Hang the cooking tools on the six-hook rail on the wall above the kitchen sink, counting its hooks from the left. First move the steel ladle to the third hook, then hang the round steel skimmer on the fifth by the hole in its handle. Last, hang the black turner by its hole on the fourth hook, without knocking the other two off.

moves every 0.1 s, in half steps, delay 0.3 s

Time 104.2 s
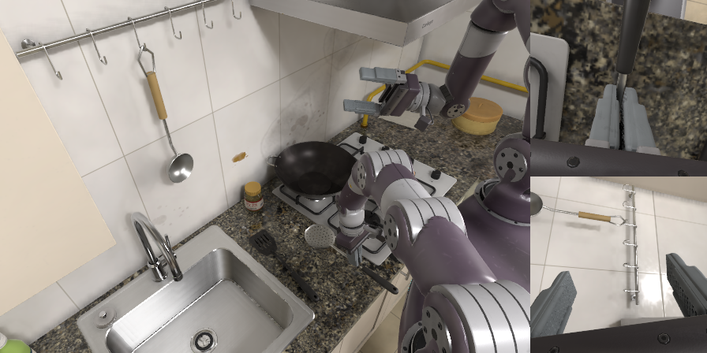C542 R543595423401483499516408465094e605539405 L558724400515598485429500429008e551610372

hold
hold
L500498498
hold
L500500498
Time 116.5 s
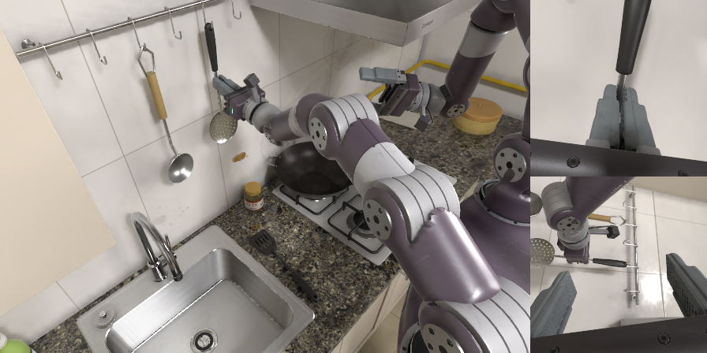C542 R543595423401483499516408465094e605539405 L463601457432480571572500569008e526578362

L501496494
L501496494500500500524
hold
hold
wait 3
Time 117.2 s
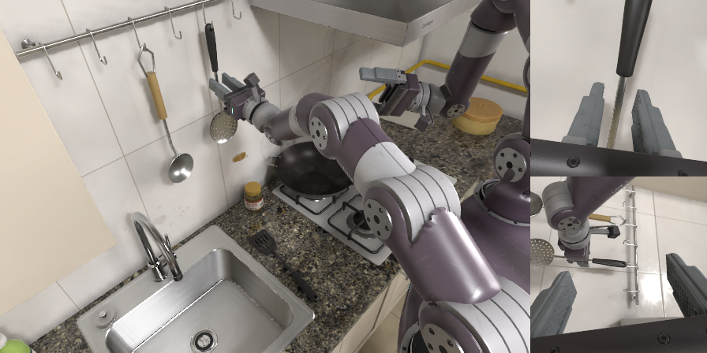C542 R543595423401483499516408465094e605539405 L463601457432480571572500569032e526577362

hold
hold
L503498494
hold
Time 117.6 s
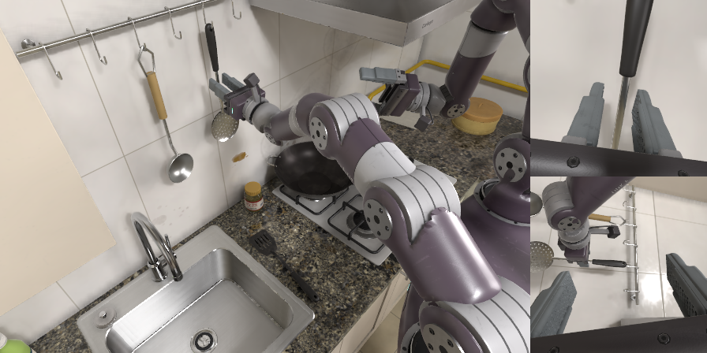C542 R543595423401483499516408465094e605539405 L463601457432480571572500569032e526577362

hold
hold
L515500480495500495500
L533502463490500488500
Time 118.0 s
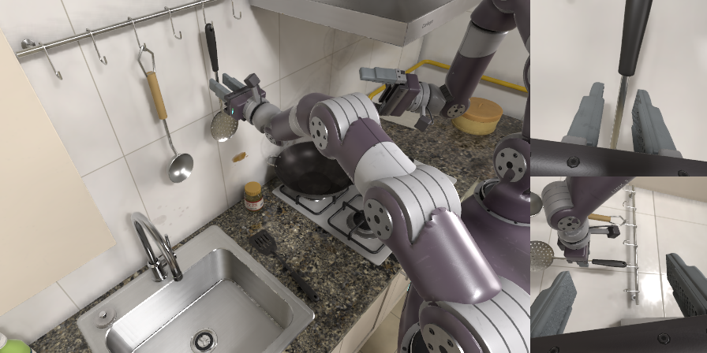C542 R543595423401483499516408465094e605539405 L463601457432480571572500569032e526577362

L552506442485498481500
L562512429482496477512
L554524434487490471500
L535538447493482468500
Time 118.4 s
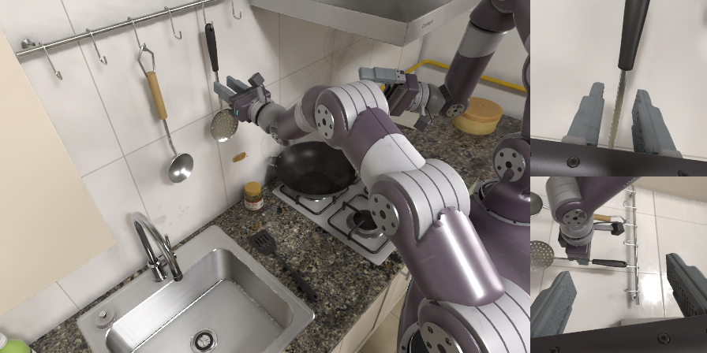C542 R543596424401483499516408465094e605539405 L468602452431487571572500569032e528571360

L523548457499478469500
L520550463501476470500
L518550463501474470500
L523548461501476470500
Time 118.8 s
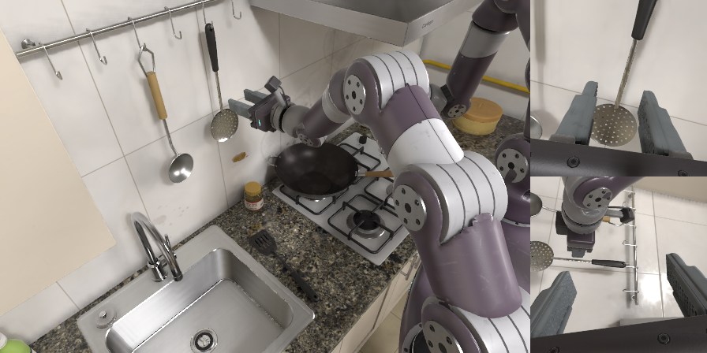C542 R544595423401483499516408464094e605539406 L478608440425507566565491575044e536558354

L523548459501476470500
L523546459503476470500
L523548461503474470500
L522548463503474472500
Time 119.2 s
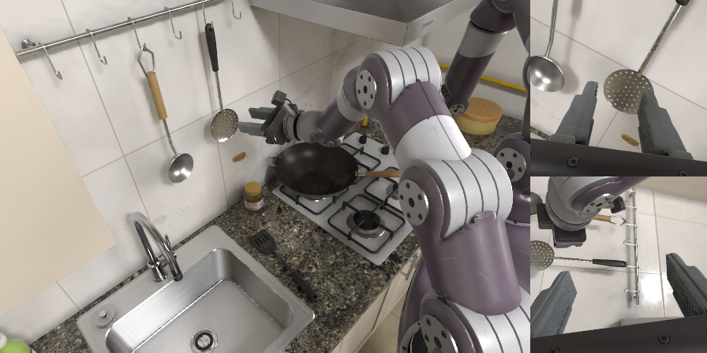C542 R543595424401483499516408465094e605539406 L482618433418524553548477585044e541557355

L520548465503474472500
L522546463503474472500
L522546463505474472500
L523548461505474472500
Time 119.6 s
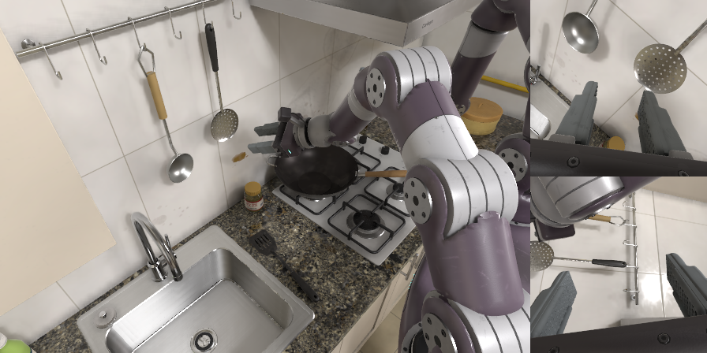C542 R543595423401483499516408465094e605539406 L487629425417540538526467591044e544557356

L522548463504474474500
L522546463504472474500
L522546465506472475500
L524546465506472475500
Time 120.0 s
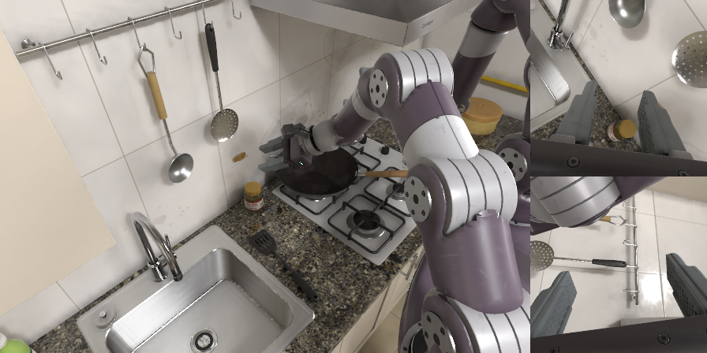C542 R543595423401483499516408464094e605539406 L491639418421556524501461592044e545558357

L524546465506472477500
L522544465506472477500
L522544467506472477500
L522546467506470477500
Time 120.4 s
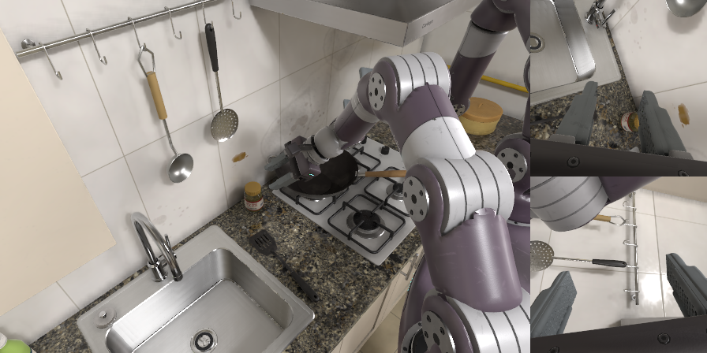C542 R543595423401483499516408465094e605539406 L496650412428569512476459588044e546560359

L522546467506470479500
L522546467508468479500
L522546467508468479500
L522544467507468481500
